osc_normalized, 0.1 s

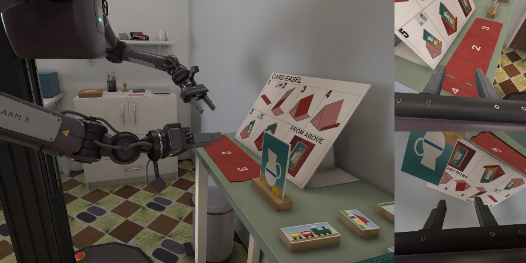R 389 -236 128, 99 15 -3, -15 84 -52, 49. L 489 140 123, 36 -76 -54, -92 -37 -9, 50. Base. Camera 216 -767 328, 24 92 -30, 97 -25 1

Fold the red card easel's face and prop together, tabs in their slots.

[-0.005, 0.015, 0.002, 0.043, 0.003, -0.006, 0.11, 0.007, -0.019, -0.004, 0.009, 0.001, -0.014, 0.08, 0.000, 0.000, 0.000]
